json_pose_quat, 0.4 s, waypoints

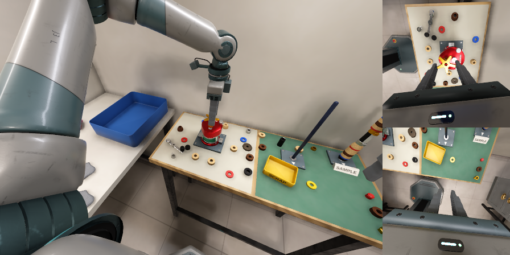R 435 -246 1047, 0 0 -100, 8 -100 0, 29. L 585 162 951, 0 0 -100, 98 19 0, 59. Base. Camera 130 36 1319, 66 33 -68, 44 -90 0
{"right": {"position": [0.435, -0.246, 1.047], "rotation": [0.001, -0.999, -0.038, 0.000], "gripper": 0.029}, "left": {"position": [0.585, 0.162, 0.951], "rotation": [0.000, -0.636, -0.772, 0.000], "gripper": 0.059}, "base": [0.000, 0.000, 0.000]}

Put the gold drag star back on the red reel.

{"right": {"position": [0.435, -0.247, 1.047]}, "left": {"position": [0.586, 0.161, 0.942], "rotation": [0.000, -0.637, -0.771, 0.000], "gripper": 0.049}}
